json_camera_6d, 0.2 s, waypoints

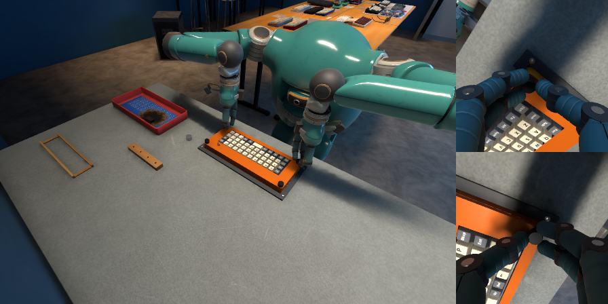R 1 -101 762, -3 72 69, 24 -67 70, 8, tips 0 -12 146, 12 13 147, -12 13 147. L 214 22 640, -1 72 70, -3 70 -72, 8, tips 0 12 145, 12 -11 147, -12 -14 146. Base. Camera 501, 1 -72 -69
{"right": {"position": [0.001, -0.101, 0.762], "rotation": [-0.970, -0.186, 0.158, 0.243, -0.668, 0.704], "gripper": 0.008, "thumb": [0.000, -0.012, 0.146], "index": [0.012, 0.013, 0.147], "middle": [-0.012, 0.013, 0.147]}, "left": {"position": [0.214, 0.022, 0.640], "rotation": [1.000, 0.025, -0.010, -0.025, 0.696, -0.717], "gripper": 0.008, "thumb": [0.000, 0.012, 0.145], "index": [0.012, -0.011, 0.147], "middle": [-0.012, -0.014, 0.146]}, "base": [0.000, 0.000, 0.000]}

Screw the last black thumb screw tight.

{"right": {"position": [0.000, -0.101, 0.763], "rotation": [-0.805, -0.427, 0.411, 0.593, -0.550, 0.588], "gripper": 0.000, "thumb": [0.000, -0.003, 0.141], "index": [0.012, 0.004, 0.143], "middle": [-0.012, 0.003, 0.143]}, "left": {"position": [0.214, 0.022, 0.640], "rotation": [0.910, 0.294, -0.292, -0.414, 0.630, -0.657], "gripper": 0.000, "thumb": [0.000, 0.005, 0.142], "index": [0.012, -0.004, 0.145], "middle": [-0.012, -0.007, 0.145]}, "base": [0.000, 0.000, 0.000]}
